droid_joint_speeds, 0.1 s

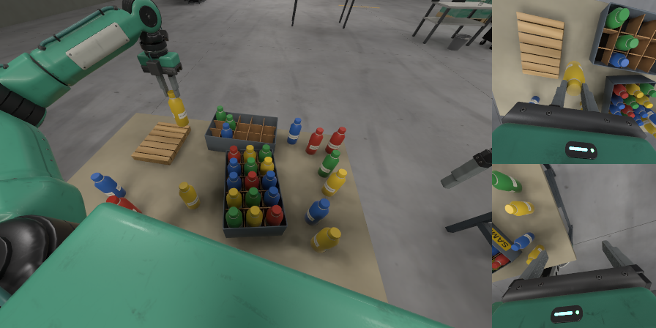R joints 137 75 -118 122 -71 98 -134, 432 -383 297, 0 0 -100, 0 -100 0, 110. L joints 98 65 -81 94 95 -106 37, 575 447 290, 0 0 -100, 13 -99 0, 28. Torso joints 584. Base. Head 18 51. Camera 126 24 589, 59 19 -78, 31 -95 0

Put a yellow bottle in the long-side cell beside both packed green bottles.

[-0.02, 0.01, -0.01, 0.02, -0.03, -0.03, 0.00, 0.00, -0.02, -0.60, -0.04, -0.54, -0.09, 0.06, 0.05, 1.00, 0.016, 0.000, 0.000, 0.00, 0.00, 0.00]
